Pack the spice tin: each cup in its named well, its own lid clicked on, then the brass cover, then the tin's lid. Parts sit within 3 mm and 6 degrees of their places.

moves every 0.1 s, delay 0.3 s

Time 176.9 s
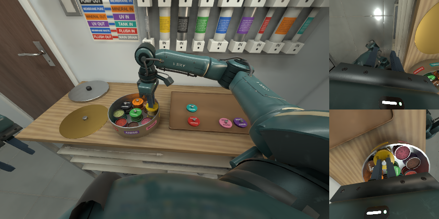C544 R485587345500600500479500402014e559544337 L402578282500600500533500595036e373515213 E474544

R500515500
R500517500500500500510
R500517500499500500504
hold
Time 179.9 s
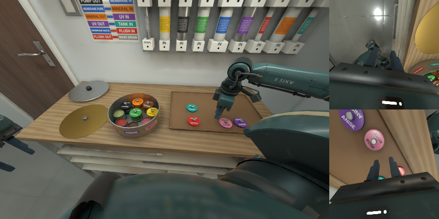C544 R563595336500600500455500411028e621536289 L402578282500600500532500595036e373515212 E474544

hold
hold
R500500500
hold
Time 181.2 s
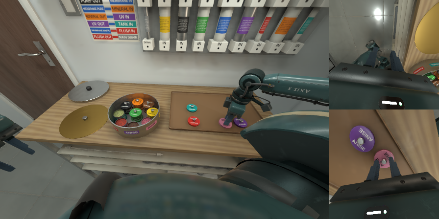C544 R574603335500600499452500412028e624533281 L402578282500600500533500595036e373515213 E474544

R500500500500500500480
hold
hold
hold
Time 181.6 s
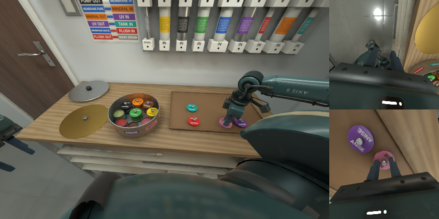C544 R574604335500600500452500412028e624533281 L402578282500600500533500595036e373515213 E474544

hold
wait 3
R500491500500501500500
R499481500
R496466500500502500500
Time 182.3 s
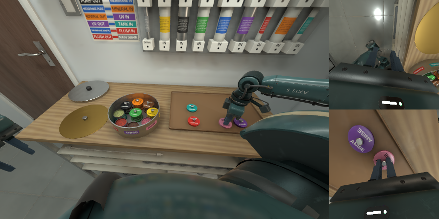C544 R574605335500600500452500412014e624533281 L402578282500600500533500595036e373515213 E474544

R491456499500503500500
R477458499500503500500
R462467498499503500500
R451482498499503500500
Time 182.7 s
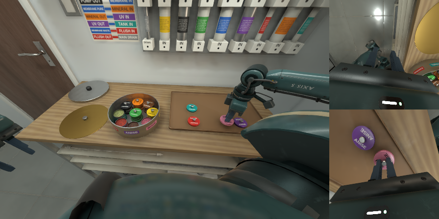C544 R573596335500600500451500413014e624532280 L402578282500600500532500595036e373515213 E474544

R446494497500503500500
R445500497500503500500e472512551
R445501497500503500500e467509550
R444502498500503500500e461508548
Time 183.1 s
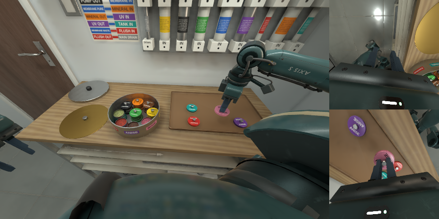C544 R559582334500600500446500416014e620536292 L402578282500600500533500595036e373515213 E474544

R444502498500503500500
R444501497500503501500
R444501497500503501500
R444502497500503501500
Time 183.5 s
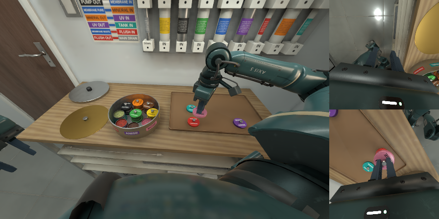C544 R535583333501600500443500418014e606542314 L402579282500600500533500595036e373515213 E474544

R444502497500503500500
R445501497501503500500e446495521
R446501497501503501500e450488515
R452501498500502501500e454491510
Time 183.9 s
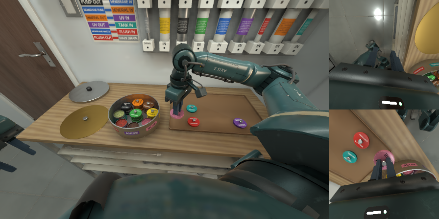C544 R510584332500600499439499421014e584546330 L402579282500600500533500595036e373515213 E474544

R461501498500502501500e463496506
R475501499
R487499500
R495500500
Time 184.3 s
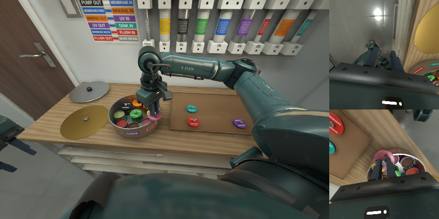C544 R488585331501600500436500423014e561543337 L402579282500600500533500595036e373515213 E474544

hold
hold
hold
R501509500
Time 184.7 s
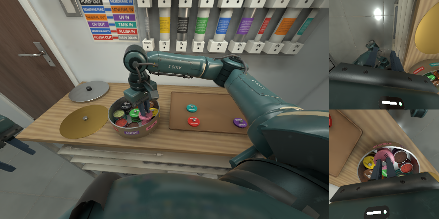C544 R480584331500600500435500424014e554542338 L402579282500600500533500595036e373515213 E474544

R501518500
R500525500
R500527500
R500525500
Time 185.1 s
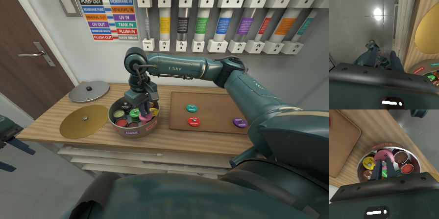C544 R480587330500600500435500424014e554543338 L402579282500600500533500595036e373515213 E474544

R500520500
R500515500
R500516500500500499510
R501517500499500499504
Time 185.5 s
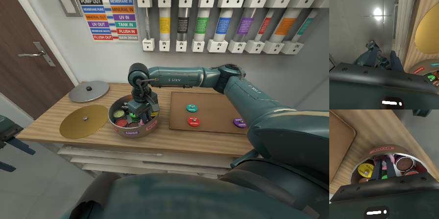C544 R480597330500600500435500424014e555548337 L402579282500600500533500595036e373515213 E474544

hold
hold
hold
hold
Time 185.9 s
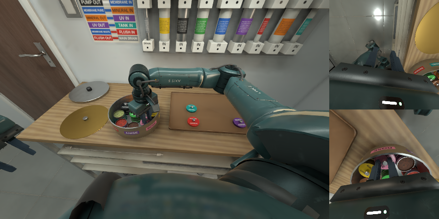C544 R480597331499600501435500424020e555549338 L402579282500600500533500595036e372515213 E474544

R499509498
R499499498
R501480498
R507462499
R524465501500502501500
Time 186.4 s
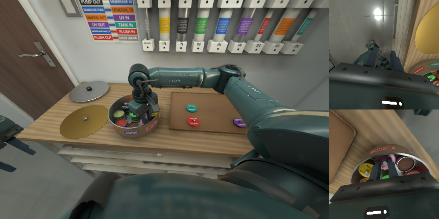C544 R480597331500600500435500424019e555549337 L402579282500600500533500595036e373515213 E474544

R541479502500503500510
R550492503500503500500
R553499503500503500500
R553504502499503499500
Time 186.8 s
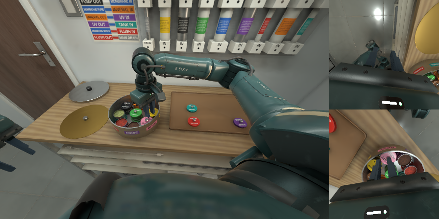C544 R487585331499600500434500425019e559544337 L402579282500600500533500595036e373515213 E474544

R553506503499503499500
R553507503500503500500
R553508503500503500500
R553509503500503499500
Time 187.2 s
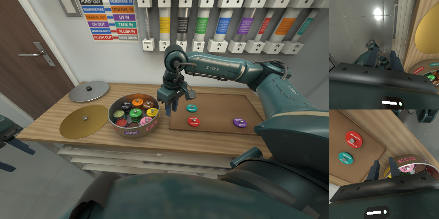C544 R510585332500600499430499428028e581543331 L402579282500600500533500595036e373515213 E474544

R552509503500503499500
R552508503500503500500
R552508502500503500500
R553509502500503500500
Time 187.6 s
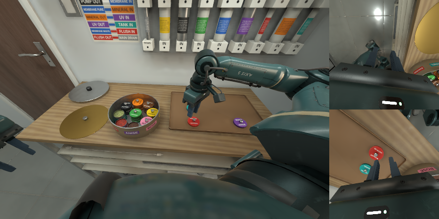C544 R533588333500600500427500432028e603543316 L402579282500600500533500595036e373515213 E474544

R552509503500503499500
R553508503500504499500
R552508503500504500500e514493460
R552508503500503500500
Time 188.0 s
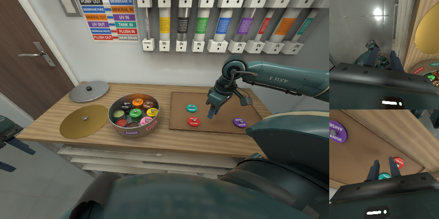C544 R556592334499600500424499435028e618538296 L402579282500600500533500595036e373515213 E474544

R551508503500503500500
R545508502500503500500
R535506502500502500500
R522504501500501499500
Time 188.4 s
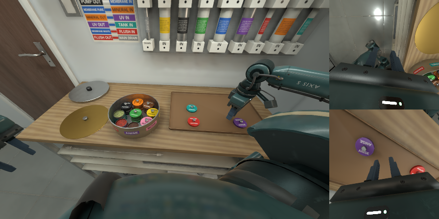C544 R579595335500600500421499439028e625535278 L402579282500600500533500595036e373515213 E474544

R512502501500501499500
hold
hold
hold
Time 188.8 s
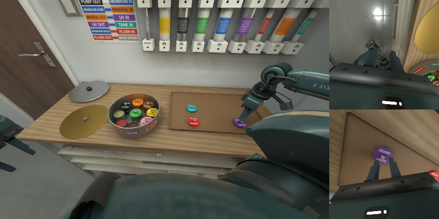C544 R592598336500600500419499441028e626532270 L402579282500600500533500595036e373515213 E474544

hold
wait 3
R499505499
R499510498
R500514499
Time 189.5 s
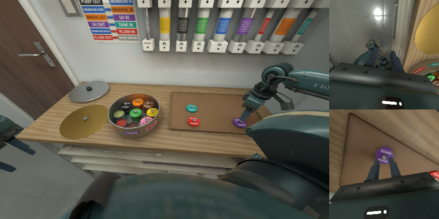C544 R593598336500600500419500442028e626532270 L402579282500600500533500595036e373515213 E474544

R500516500
R500513500
R500507500
hold
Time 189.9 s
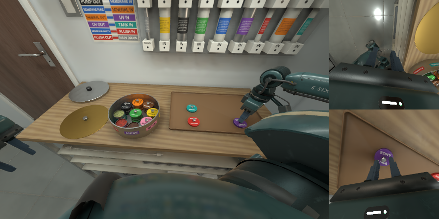C544 R593601336500600500419500441028e626532270 L402579282500600500533500595036e373515213 E474544

hold
R500500500500500500480
hold
hold
hold
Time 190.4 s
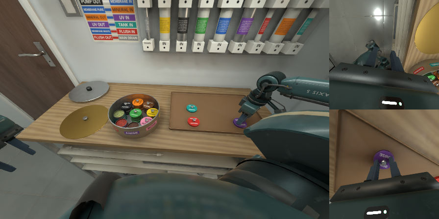C544 R593605336500600500419500442028e626532271 L402579282500600500533500595036e373515213 E474544

hold
hold
hold
hold
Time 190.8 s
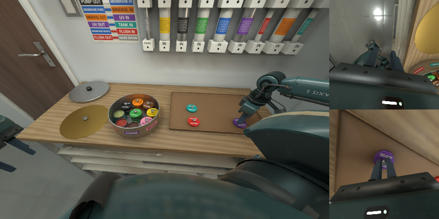C544 R593605336500600500419500442014e626532271 L402579282500600500533500595036e373515213 E474544

R500492500e501504497
R500482500500501500500
R497468499
R491457498500502500500
R478458498500502500500
R464466497500502500500
